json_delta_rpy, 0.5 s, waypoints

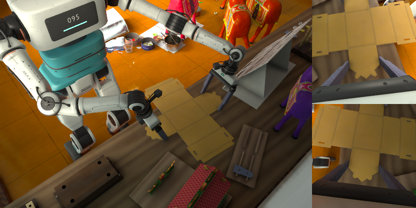R 518 102 15, 5 34 -94, 99 -14 0, 116. L 561 410 15, -5 -34 -94, -99 13 0, 116. Base. Camera 998 -307 951, -49 41 -77, 64 77 0

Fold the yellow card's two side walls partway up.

{"right": {"position": {"x": 0.1, "y": 0.6, "z": 2.7}, "rotation": {"roll": -3.4, "pitch": 0.5, "yaw": 0.0}, "grip": 0.87}, "left": {"position": {"x": 0.2, "y": 0.2, "z": 2.2}, "rotation": {"roll": 3.5, "pitch": -0.5, "yaw": 0.0}, "grip": 0.87}, "base": {"forward": -0.2, "left": 0.0, "turn_left": 0.0}}
